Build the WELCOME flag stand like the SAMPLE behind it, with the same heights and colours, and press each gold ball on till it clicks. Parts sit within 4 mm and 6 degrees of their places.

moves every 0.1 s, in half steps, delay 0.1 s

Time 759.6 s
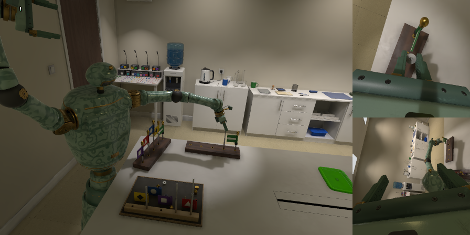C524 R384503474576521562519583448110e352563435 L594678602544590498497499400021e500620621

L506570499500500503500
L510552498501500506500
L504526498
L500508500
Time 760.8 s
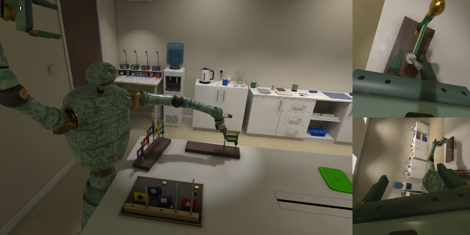C524 R385503474576521562519583448110e352563435 L595692602542591498497499400037e502627614

hold
L498462499
L497426497
L496400499
L494394495
L492392488e496454515
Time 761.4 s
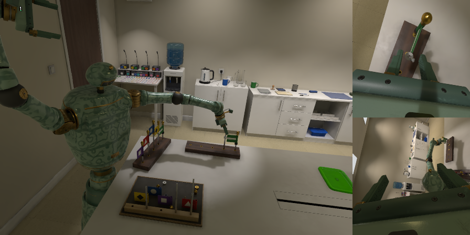C524 R385503474576521562519583448110e352563435 L595679602542591498497499400037e501621618

L489392485
L484392479
L479394472
L472400462
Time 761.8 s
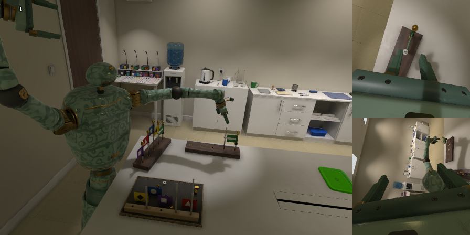C524 R385503474576521562519583448110e352563435 L592656599542591498497499400037e500612621

L464412450
L452430435
L444452423e499480502
L439482414e499486502
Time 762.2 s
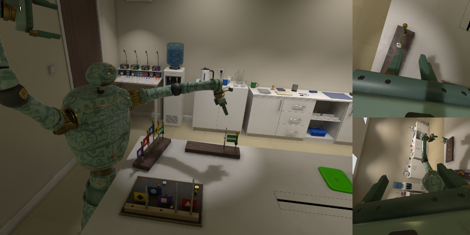C524 R385503474576521562519583448110e352563435 L585637589542591498497500400037e500607622

L436506411e501492498
L437528412
L439542414
L441552418
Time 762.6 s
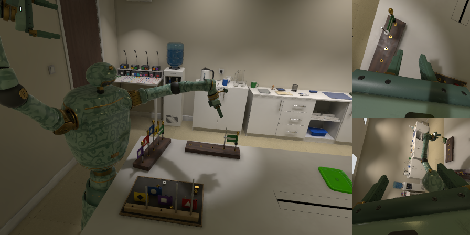C524 R385503474576521562519583448110e352563435 L572637571543590499497500400037e499605622

L440554419
L438554421
L437554422
L434550423e512500466
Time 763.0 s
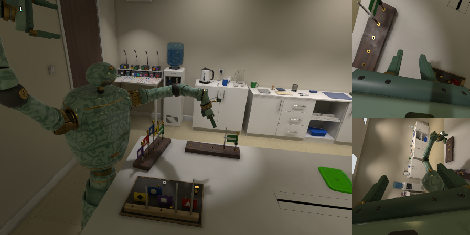C524 R385503474576521562519583448110e352563435 L559648554542591499497500400037e501607618

L433548424
L432546426
L430546427
L429544429
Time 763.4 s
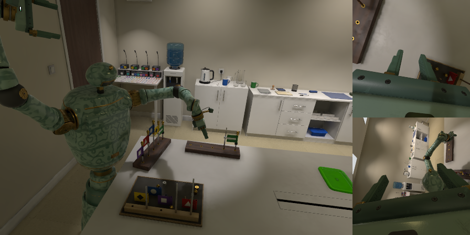C524 R384503474576521562519583448110e352563435 L545658538542591499497500400037e504608609

L426542429
L423540429
L421538432
L420536434
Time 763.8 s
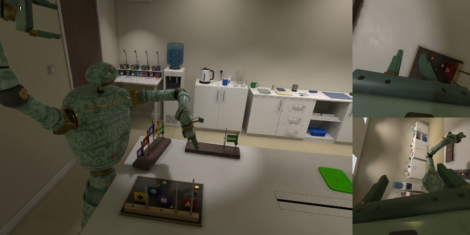C524 R385503474576521562519583448110e352563435 L530667523542591498497500400037e507609596

L420534434e498498418
L417534434502500501500
L414530437
L413528439
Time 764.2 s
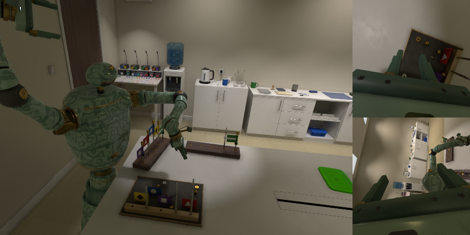C524 R385503474576521562519583448110e352563435 L512675509542591499497500400037e506609578

L412528440
L409528441
L411528442
L412530443
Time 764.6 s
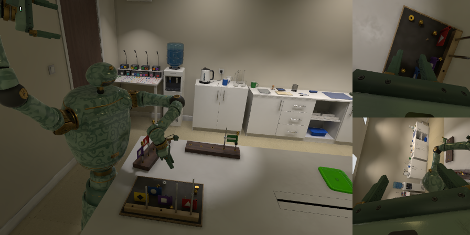C524 R385503474576521562519583448110e352563435 L494681496542591499497501400037e501611559

L413534442
L415538443
L418542443498500499500
L424554445
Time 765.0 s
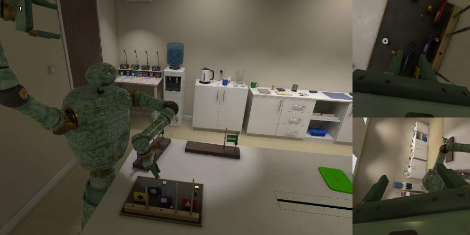C524 R385503474576521562519583448110e352563435 L475689484542591500497501400037e490615541

L434562451
L458562466
L482552480
L498532493
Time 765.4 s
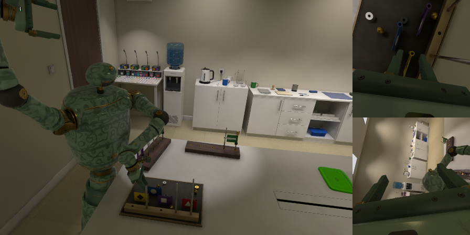C524 R384503473576521562519583448110e352563435 L462701474543590500497501400037e478625529

hold
hold
hold
L506520502
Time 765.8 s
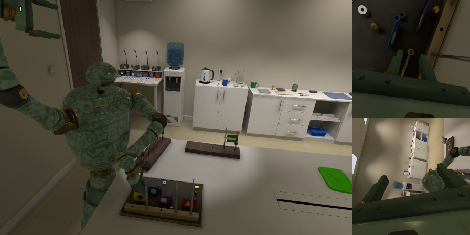C524 R384503474576521562519583448110e352563435 L461705473543590499497500400037e476628528

L513542503
L516550503
L513540500
L507524501
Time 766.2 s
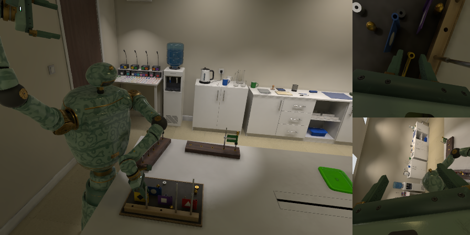C524 R385503474576521562519583448110e352563435 L463712473542591499497500400037e476633529

hold
hold
hold
L499498502500500500463
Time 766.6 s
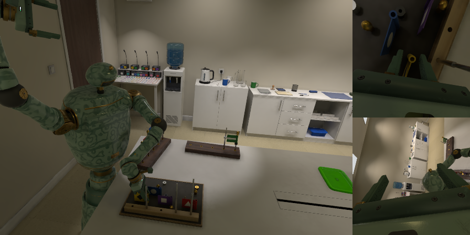C524 R384503474576521562519583448110e352563435 L464715473542591499497500400037e476635530

hold
hold
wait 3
L500488500
L500474500
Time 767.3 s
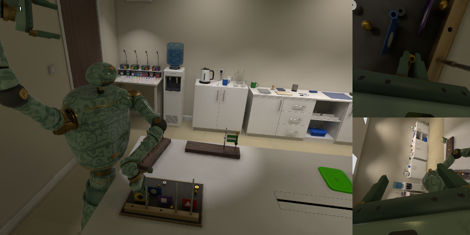C524 R384503474576521562519583448110e352563435 L464715473542591499497500400013e476635530

L500454500
L505440504
L530434514
L560436528
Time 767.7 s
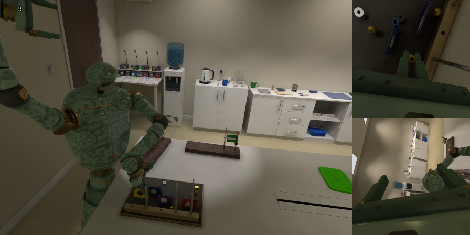C524 R384503474576521562519583448110e352563435 L465707474542591499497500400013e478629530

L581446540
L592456545
L597464546502502501500
L598468547
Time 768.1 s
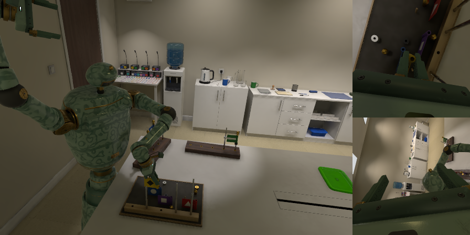C524 R385503474576521562519583448110e352563435 L480695481542591499497500400013e490620541

L598470547
L600470549
L600472549
L599474550500502497500
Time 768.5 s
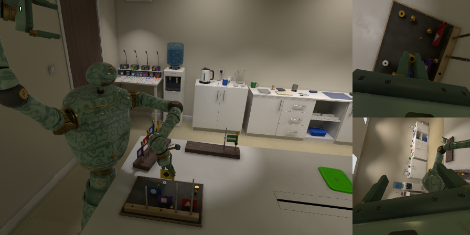C524 R385503474576521562519583448110e352563435 L501689490542591499496500400013e500617557

L596474550
L595474555
L593474561500500500500
L590474564
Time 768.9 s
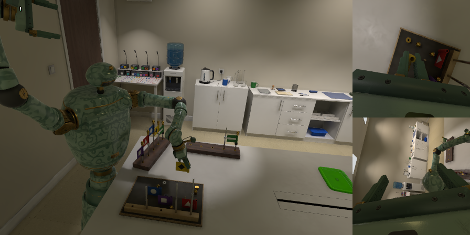C524 R385503474576521562519583448110e352563435 L522683501542591498495500400013e505616572

L586472568500502500500
L582472573
L580472576
L577472579
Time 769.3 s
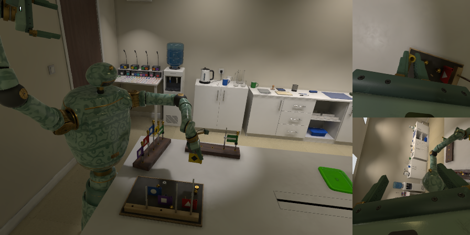C524 R385503474576521562519583448110e352563435 L540678515542591498494500400013e507615587

L571472584
L567472589e493490562
L561472589498502499500
L557472591
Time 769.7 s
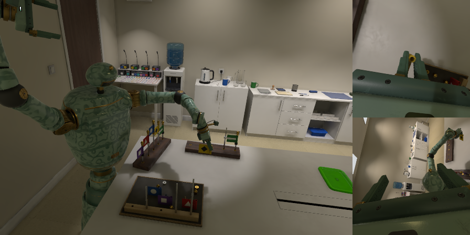C524 R385503474576521562519583448110e352563435 L556672532542591498494500400013e506614600

L553474596
L551474599
L545474599
L543474602501502498500
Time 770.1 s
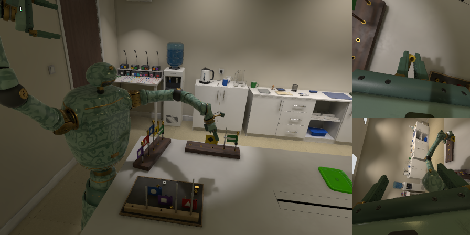C524 R385503474576521562519583448110e352563435 L568667552542591496493499400013e503614613

L543476602
L541478601
L543478602e485492531
L541480604
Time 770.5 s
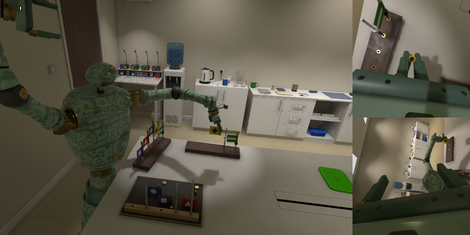C524 R385503474576521562519583448110e352563435 L577662573542591496492500400013e499614623

L541484604
L540490600500502500500
L533502579
L524512556501500498500
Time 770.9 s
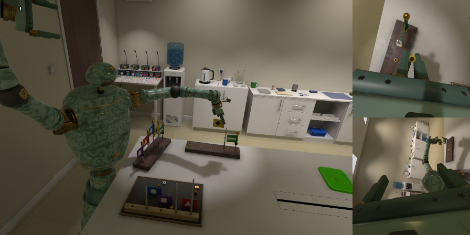C524 R384503474576521562519583448110e352563435 L586659595542591496491499400013e497613627

L510512529
hold
hold
hold
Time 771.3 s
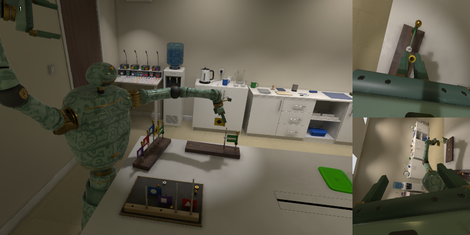C524 R385503474576521562519583448110e352563435 L590660603542591496491500400013e497614627

L517504498
L532508495
L528506494
L514502499
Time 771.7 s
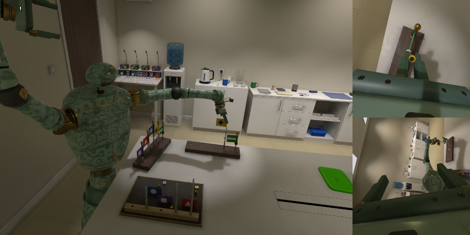C524 R385503474576521562519583448110e352563435 L594662602542591496491500400013e500614622

L503504503
L499508502
L500510500
L500510500
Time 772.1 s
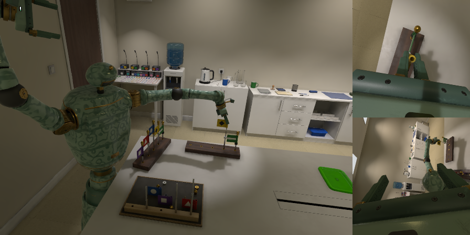C524 R384503474576521562519583448110e352563435 L595663602542591496491500400013e501615620

hold
hold
hold
L500536500
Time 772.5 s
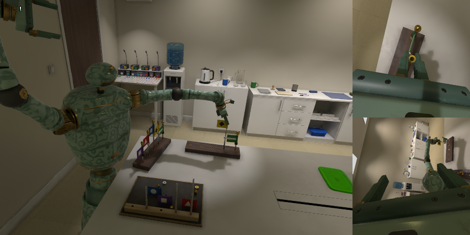C524 R385503474576521562519583448110e352563435 L595664602542591496491500400013e501616620

L500574500
L502584501
L499568502
L497540500
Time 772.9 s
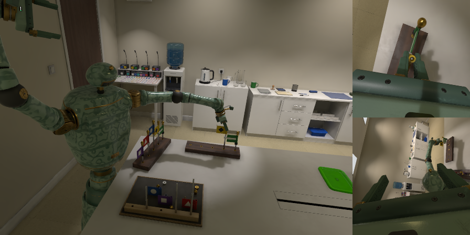C524 R385503474576522562519583448110e352563435 L595678602542591496491500400013e501620619

hold
hold
hold
L500498500500500500525
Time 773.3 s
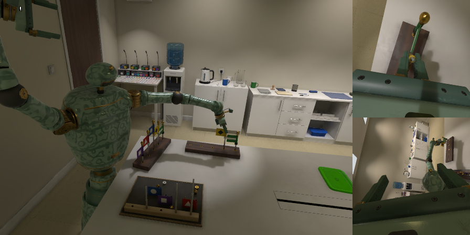C524 R384503474576521562519583448110e352563435 L595681602542591496491500400013e501622619

hold
hold
hold
hold
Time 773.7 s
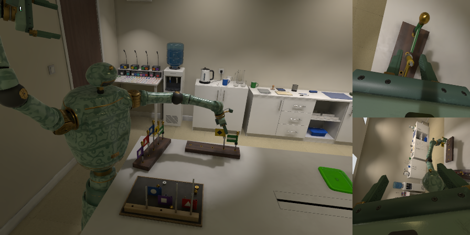C524 R385503474576521562519583448110e352563435 L595681602542591496491500400038e501622619

hold
L498464499e498478506
L498426496500502500500
L493402486500504500500
L488398474500506500500
L484404456500508500500
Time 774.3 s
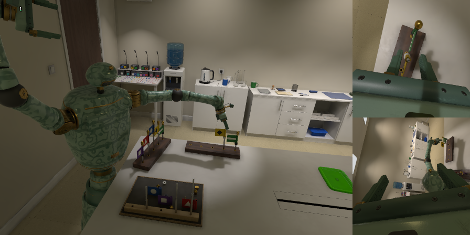C524 R384503474576521562519583448110e352563435 L594669601542591495489500401038e501617620

L480418437500512500500
L472442415502516501500
L466468402502518501500
L464492395499520502500e504490485
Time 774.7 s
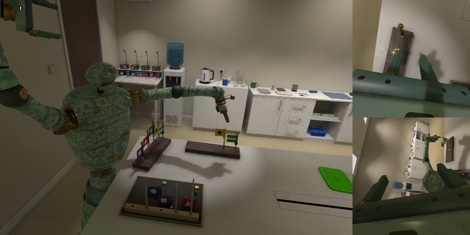C524 R385503474576521562519583448110e352563435 L590652588542590492481500402038e501611620

L464510395499522502500
L460520397500522500500
L456524399500520500500
L452524401499520502500
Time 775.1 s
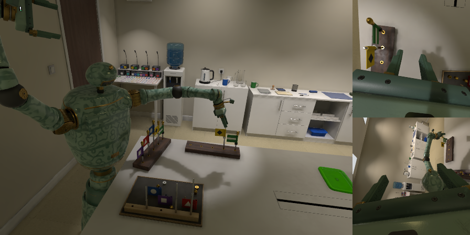C524 R385503474576521562519583448110e352563435 L582652566540591486467500406038e502611616

L448524403499522502500
L440524406500522500500e508500478
L434524410500520500500
L433522414499520502500
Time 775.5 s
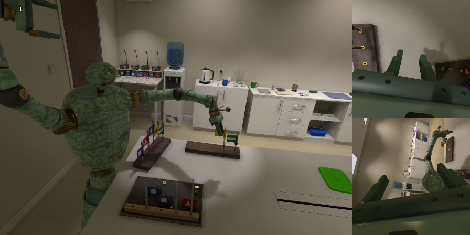C524 R385503474576521562519583448110e352563435 L571658545537591480453501412038e504612612

L428524417499520502500
L424524422500520500500
L420524424500520500500
L419526425499520502500
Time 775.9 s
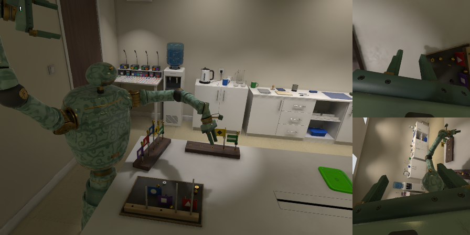C524 R385503474576521562519583448110e352563435 L555663528534591475440500420038e505613607

L419532428499520502500e507504467
L425542431500520500500
L432552434500518500500
L443566437500514500500
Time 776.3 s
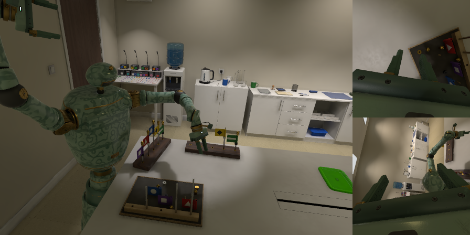C524 R385503474576521562519583448110e352563435 L539670513530591471429500429038e507615599

L455578442500512500500
L469590446500510500500
L480596452499508502500
L492600460497506500500
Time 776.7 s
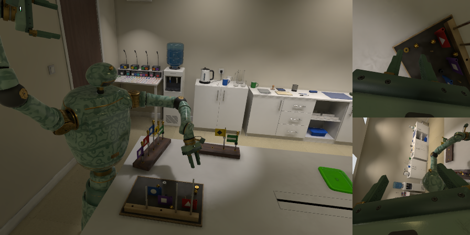C524 R384503474576521562519583448110e352563436 L529686500527591468423500436038e507623588

L503598468498504499500
L508584478
L509562486
L507532495
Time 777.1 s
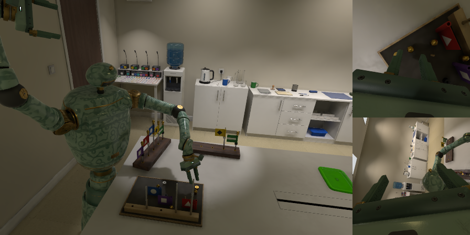C524 R385503474576522562519583448110e352563436 L528707492525591467421500439038e504635579

hold
hold
hold
L504520495
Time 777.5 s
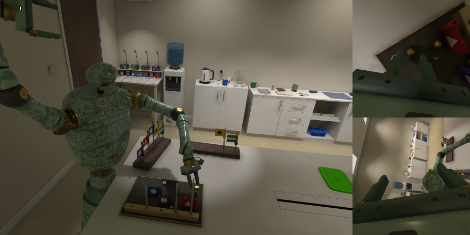C524 R384503474576521562519583448110e352563436 L528711492526591467421500439038e503637577

L508542491
L509548489
L508540491
L504522495
